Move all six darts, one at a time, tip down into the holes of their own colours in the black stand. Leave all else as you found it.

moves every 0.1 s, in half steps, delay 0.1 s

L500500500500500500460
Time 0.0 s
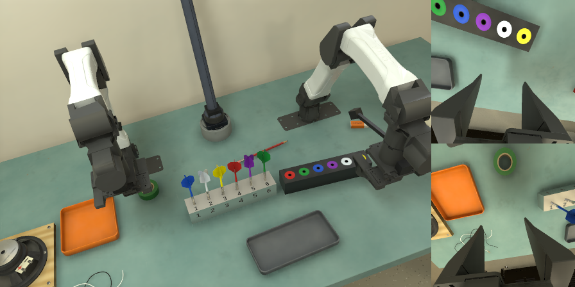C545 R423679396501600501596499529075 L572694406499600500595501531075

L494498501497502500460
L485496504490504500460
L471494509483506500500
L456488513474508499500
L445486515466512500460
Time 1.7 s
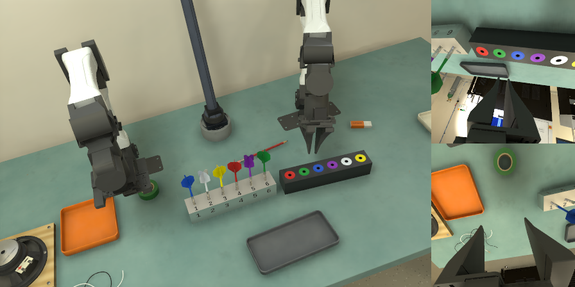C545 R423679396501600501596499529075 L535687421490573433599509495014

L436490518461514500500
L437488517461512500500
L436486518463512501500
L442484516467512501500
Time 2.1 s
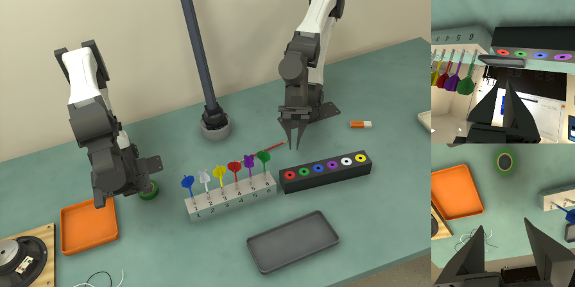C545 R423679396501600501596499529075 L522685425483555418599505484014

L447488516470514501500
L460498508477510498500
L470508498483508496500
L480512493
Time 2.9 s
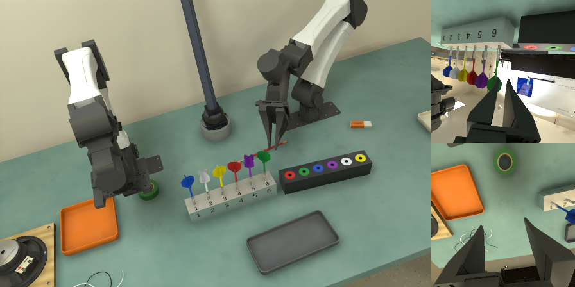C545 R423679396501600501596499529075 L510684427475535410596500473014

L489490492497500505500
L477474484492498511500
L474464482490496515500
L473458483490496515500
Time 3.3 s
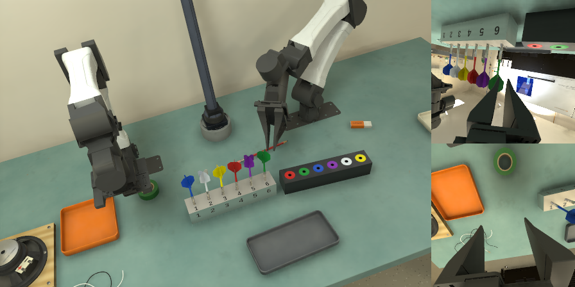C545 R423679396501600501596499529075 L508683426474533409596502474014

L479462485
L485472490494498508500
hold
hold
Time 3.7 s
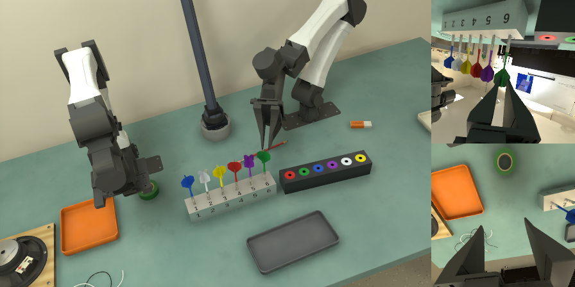C545 R423679396501600501596499529075 L505679424474529408596505474014

hold
L493482485
L492480477497500505500
L489480470
L489482470
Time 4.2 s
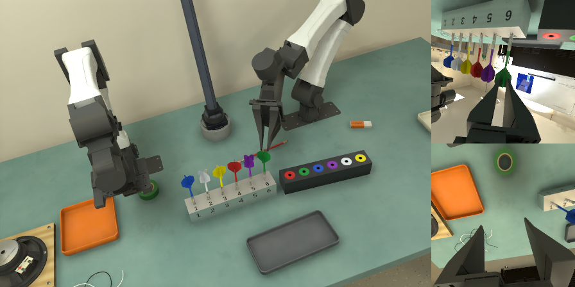C545 R423679396501600501596499529075 L505679422474529408596505474014

L490484473
L491486481
L492486487
hold
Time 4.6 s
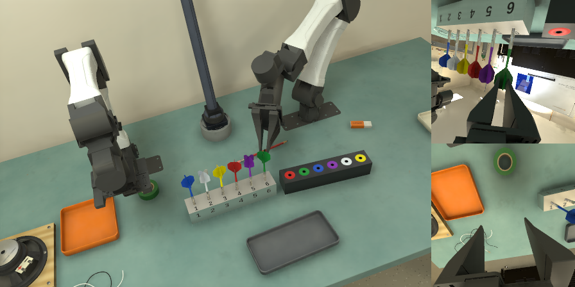C545 R423679396501600501596499529075 L504678419474529408597506475014

L495486494496502502500
L495486494496502502486
hold
hold
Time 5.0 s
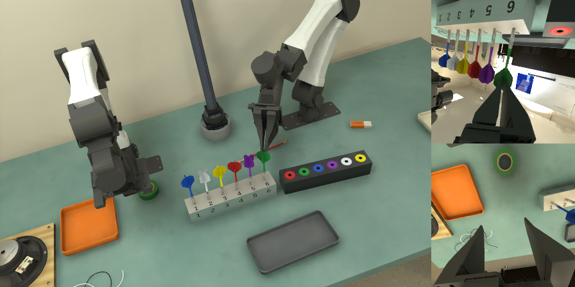C545 R423679396501600501596499529075 L504678418474528408597505475000

hold
L493484495
L496474499
L499458502499502502500
L499434504
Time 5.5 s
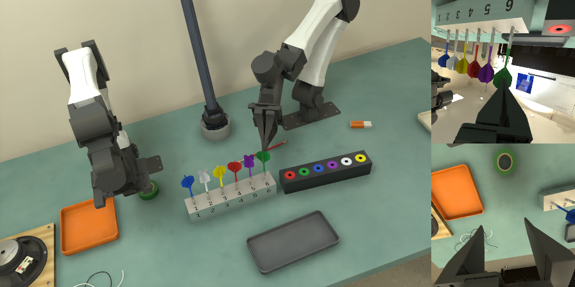C545 R423679396501600501596499529075 L504677418474529408597504475000

L498420506
L501428506
L501446506502500501500
L502466504
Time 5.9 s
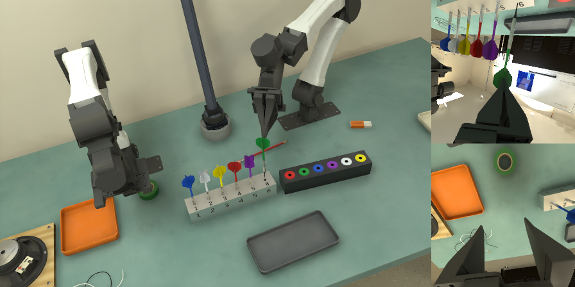C545 R423679396501600501596499529075 L504665419474528408596505474000

hold
hold
hold
L515496506500500500500
L535500510502498497500
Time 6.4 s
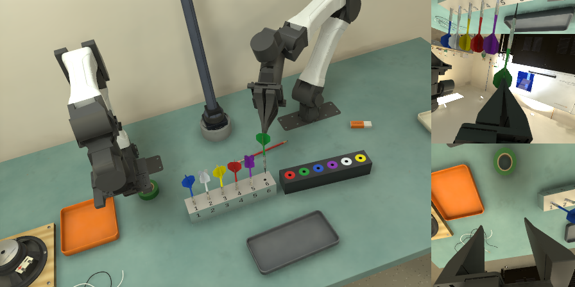C545 R423679396501600501596499529075 L504663419474529408597505474000

L562500512502496497500
L585502511501492496500
L597506515501492496500
L591510517502494497500
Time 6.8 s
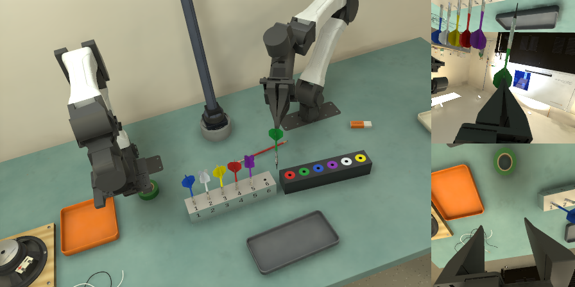C545 R423679396501600501596499529075 L515661420478529407598504478000

L573518517502494497500
L552524512502496497500
L528530505500496500500
L508530499499496502500
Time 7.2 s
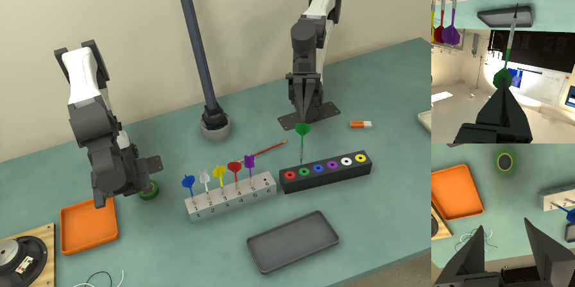C545 R423679396501600501596499529075 L530662423484528405599502484000

L500522497498498503500
L498508496
hold
hold
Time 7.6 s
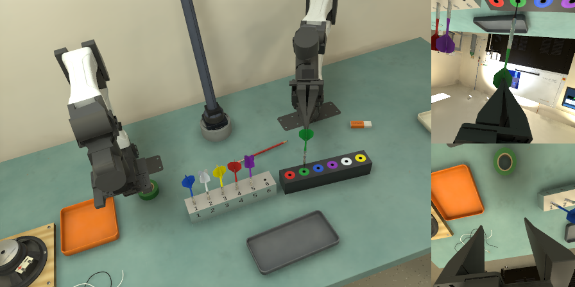C545 R423679396501600501596499529075 L532667423485529405599503485000

hold
L499504494498500499500
L497510493
L498510496
L500508497494500501500
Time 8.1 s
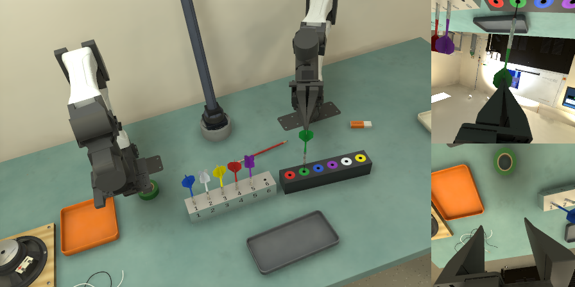C545 R423679396501600501596499529075 L531668422485529405599502485000

L500518497
L497526498
L500534497
L501536498
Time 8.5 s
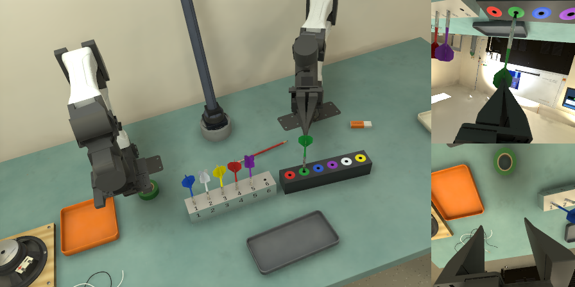C545 R423679396501600501596499529075 L531672422485528405599502485000

L501530498
L500524497
L500516497
hold
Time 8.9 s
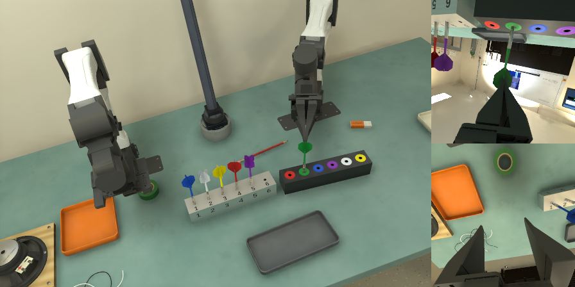C545 R423679396501600501596499529075 L531678422485527405599502485000

hold
L500504497500500500514
hold
L500500497497500500500
hold
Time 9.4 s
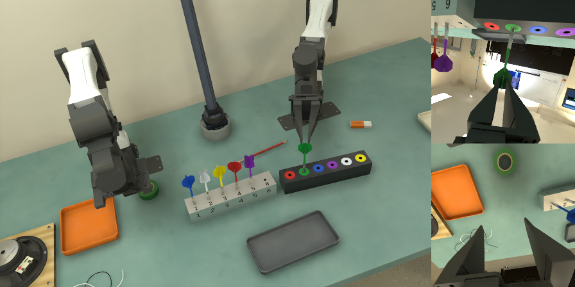C545 R423679396501600501596499529075 L531678422485528405599502485014

hold
hold
L501508516501504498500
L503512531501506498500
L502514536504508498500
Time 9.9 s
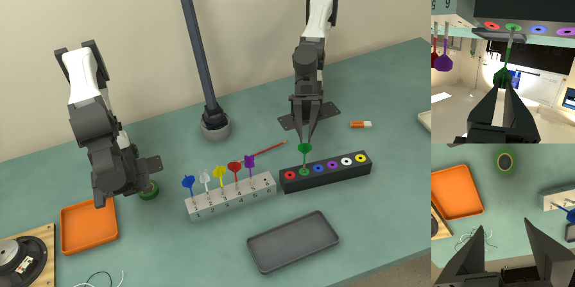C545 R423679396501600501596499529075 L531678423484527405599502484014

L497510525502510497500
L484498506500516497500
L470486487496520499500
L449486479497526500500
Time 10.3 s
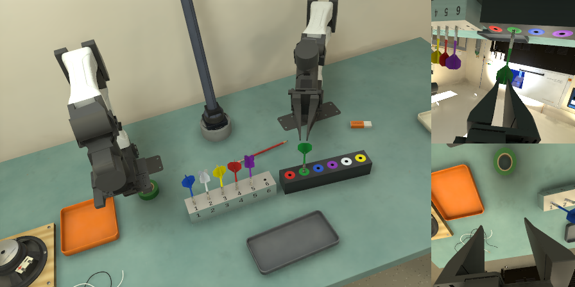C545 R423679396501600501596499529075 L531678427479526406598502479014

L433486480497532500500
L425482484496536499500
L422478486496538499500
L422480489494536501500
